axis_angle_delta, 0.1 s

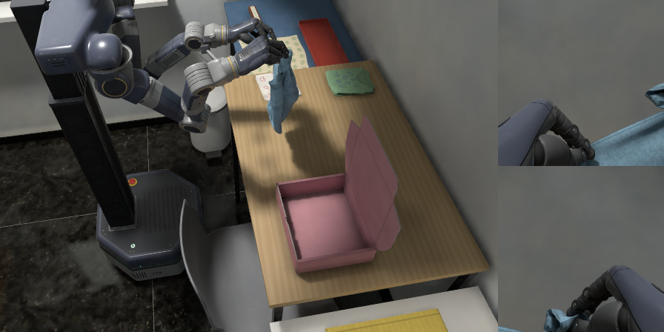R 543 -270 1265, 85 21 -48, 49 2 87, 0, tips 13 38 124, 25 49 125, 6 53 126, -10 43 56, -22 42 51. L 548 -119 1189, 76 -40 -51, -63 -23 -74, 0, tips 13 -47 123, 22 -41 122, 6 -53 127, -10 -43 56, -22 -42 51. Base. Camera 296 -1223 1996, 10 62 -78, 98 -17 -1

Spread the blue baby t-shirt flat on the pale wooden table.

right position: -0.1 0.1 0.0; rotation: 0.91 -0.23 0.35 0.6; thumb: 0.7 4.2 -2.5; index: -0.8 -2.1 -1.2; middle: -0.1 -2.1 -1.3; ring: 0.0 0.0 0.0; little: 0.1 0.0 0.0
left position: -0.2 0.7 0.8; rotation: 0.91 -0.42 0.00 5.6; gripper: 0.0; thumb: 0.8 -3.6 -2.3; index: -0.7 1.4 -0.9; middle: -0.2 2.4 -1.6; ring: 0.0 0.0 0.0; little: 0.0 0.0 0.0
base: 0.0 0.0 0.0
